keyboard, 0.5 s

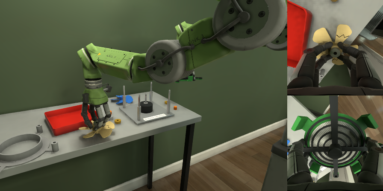R 207 235 1015, 0 100 0, 96 0 -27, 126, tips 18 -81 142, 18 81 142, -18 82 142, -18 -81 141. L -173 331 620, 1 100 0, 86 -1 -52, 10, tips 19 13 146, 18 -13 146, -18 -13 146, -18 12 146. Base. Camera 1205, 1 32 95, 100 -2 0

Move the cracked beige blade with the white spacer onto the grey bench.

L> a1 f18 s1 z2 thumb 0 10 4 index 0 -13 4 middle 0 -14 5 ring 0 13 5
